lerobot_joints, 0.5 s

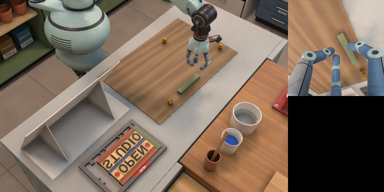R joints 105 63 49 8 70 63, -200 -661 96, 0 0 -100, -99 -16 0, 24, tips 0 -12 146, 31 18 146, -10 6 146. Torso joints 279. Base. Camera -1197 -815 1116, 57 23 -79, 38 -93 1
{"j1.pos": 105.4, "j2.pos": 63.4, "j3.pos": 48.8, "j4.pos": 7.8, "j5.pos": 70.2, "j6.pos": 62.7, "grip.pos": 17, "thumb_x.pos": 0.0, "thumb_y.pos": -11.9, "thumb_z.pos": 146.4, "index_x.pos": 31.3, "index_y.pos": 18.2, "index_z.pos": 146.3, "middle_x.pos": -10.1, "middle_y.pos": 5.8, "middle_z.pos": 146.5, "t1.pos": 279.4, "forward.pos": 0.0, "left.pos": 0.0, "turn_left.pos": 0.0}

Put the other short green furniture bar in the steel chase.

{"j1.pos": 105.1, "j2.pos": 65.1, "j3.pos": 49.3, "j4.pos": 8.0, "j5.pos": 67.6, "j6.pos": 62.6, "grip.pos": 17, "thumb_x.pos": 0.0, "thumb_y.pos": -11.9, "thumb_z.pos": 146.2, "index_x.pos": 31.3, "index_y.pos": 18.3, "index_z.pos": 146.2, "middle_x.pos": -9.7, "middle_y.pos": 5.6, "middle_z.pos": 147.0, "t1.pos": 279.4, "forward.pos": -0.2, "left.pos": 0.1, "turn_left.pos": 0.0}
